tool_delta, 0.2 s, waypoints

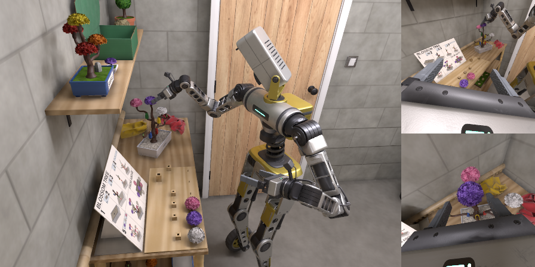R -231 673 1502, -79 57 22, 27 0 96, 81. L 209 650 797, -71 19 67, 70 31 65, 110. Base. Camera 1034, 2 51 86, 100 -3 0

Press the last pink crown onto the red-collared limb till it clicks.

R485472470510499493505 L500500500 B500500500
